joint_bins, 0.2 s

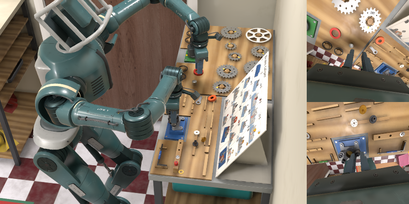R joints 102 22 -100 105 -81 82 -103, 401 -34 85, 0 0 -100, 8 -100 0, 15. L joints 109 50 -107 101 -78 85 68, 466 242 112, -1 -1 -100, 33 -94 0, 24. Torso joints 362. Base. Camera 630 -1411 1428, -16 73 -67, 98 17 -5

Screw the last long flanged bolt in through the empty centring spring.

127 128 127 128 126 127 128 34 128 128 128 128 128 128 128 55 128 128 128 128
